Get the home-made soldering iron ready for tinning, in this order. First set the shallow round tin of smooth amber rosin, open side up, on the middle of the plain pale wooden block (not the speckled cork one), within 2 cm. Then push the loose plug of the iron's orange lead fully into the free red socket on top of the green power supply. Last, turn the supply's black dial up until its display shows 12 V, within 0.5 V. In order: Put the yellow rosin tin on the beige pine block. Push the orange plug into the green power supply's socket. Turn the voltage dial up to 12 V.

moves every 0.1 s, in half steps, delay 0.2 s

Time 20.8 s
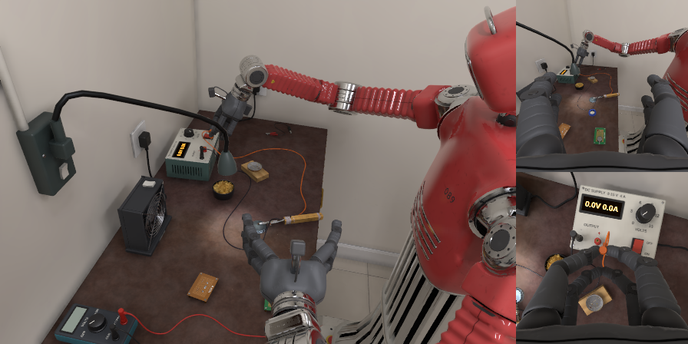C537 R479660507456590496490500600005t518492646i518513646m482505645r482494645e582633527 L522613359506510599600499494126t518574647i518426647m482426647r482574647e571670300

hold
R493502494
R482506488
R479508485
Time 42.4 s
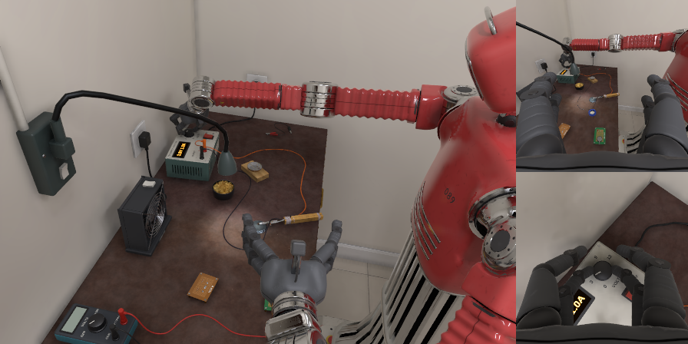C537 R452668530469580552586500552042t519471646i518529647m482521649r482480649e551615487 L522613359506510599600499494126t518574647i518426647m482426647r482574647e571670300

Rm500515500r500485500
R502498500m500510499r500491499
R502496500m500500498r500500499
Rm500495498r500504499
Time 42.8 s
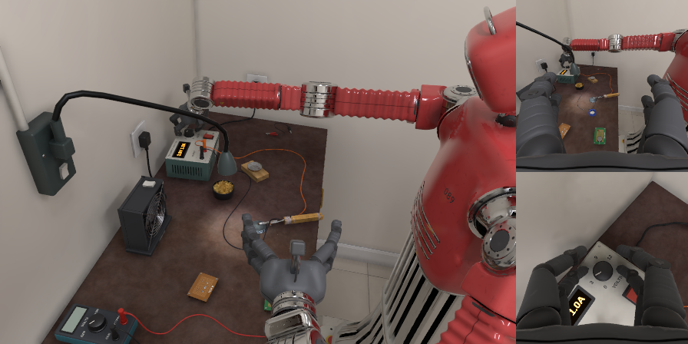C537 R452668530469580552586500552042t519471646i518529647m482535649r482466649e551615487 L522613359506510599600499494126t518574647i518426647m482426647r482574647e571670300

Rr500504499
Rm500497499
hold
Rr500501499
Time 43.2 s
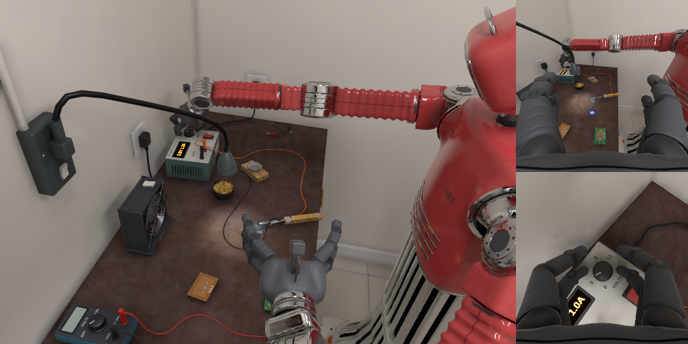C537 R452668530469580552586500552042t519471646i518529647m482530647r482470647e551615487 L522613359506510599600499494126t518574647i518426647m482426647r482574647e571670300

hold
hold
R502498500500486500500
R500498500498472498500
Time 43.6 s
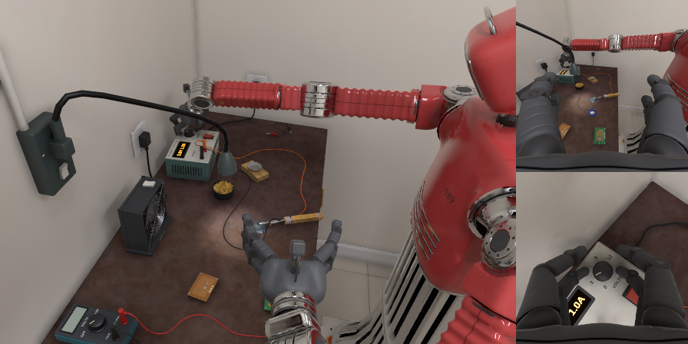C537 R452668530469580552586500552042t519471646i518529647m482530647r482471646e551615487 L522613359506510599600499494126t518574647i518426647m482426647r482574647e571670300

R503498505496452497500
R500496498495434497500e546518593
R500498498495424495500
R500496498496422497500
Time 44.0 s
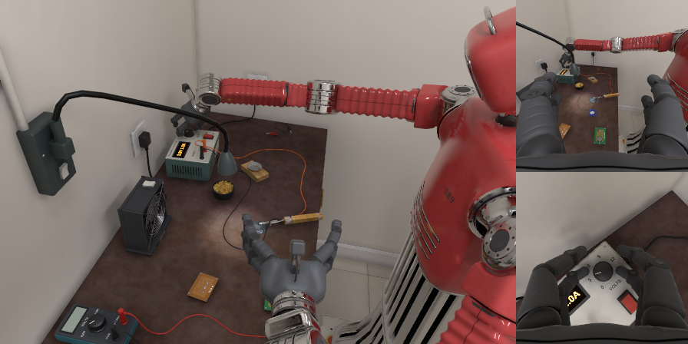C537 R451668529453582534557499582042t519471646i518529647m482530647r482471646e560620505 L522613359506510599600499494126t518574647i518426647m482426647r482574647e571670300

R501496496498424500500 L502498498
R502498498500432500500
R500496498500436502500
R500496498500442502500
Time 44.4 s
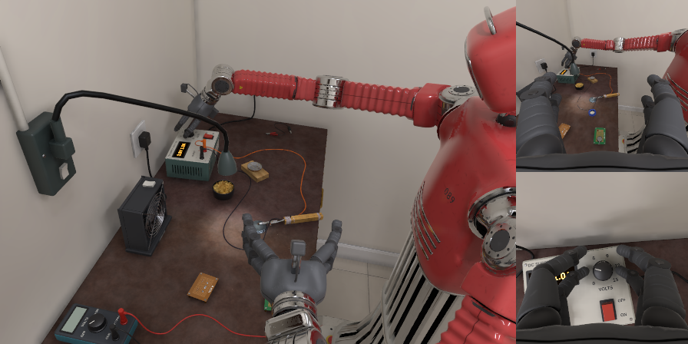C537 R451668528444582507512500599042t519471646i518529647m482530647r482471646e565621513 L522613359506510599600499494126t518574647i518426647m482426647r482574647e571670300

R502496498500450502500
R502496498500460502500
R502496498502474502500
R502496498502486502500
